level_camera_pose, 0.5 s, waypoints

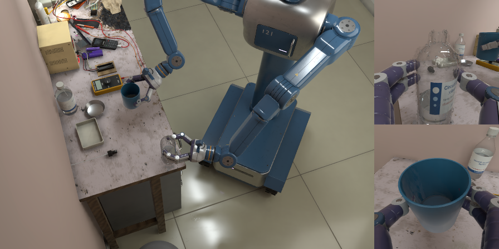R -218 1367 1009, -77 44 -46, -55 -8 83, 66, tips 0 -43 145, 12 41 147, -12 41 147. L -63 1396 791, -98 -6 17, 17 0 99, 50, tips 0 34 145, 12 -33 146, -12 -33 146. Camera 1507, 1 84 54, 100 -1 0
R445842502423544454445492583066t500500500i500500500m500500500 L484849448402494517517500599050t500500500i500500500m500500500

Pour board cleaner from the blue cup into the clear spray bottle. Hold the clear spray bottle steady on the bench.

R442847516412544481478497597052t500522496i500482497m500483498 L484849448402494517517500599035t500480495i500515497m500515497
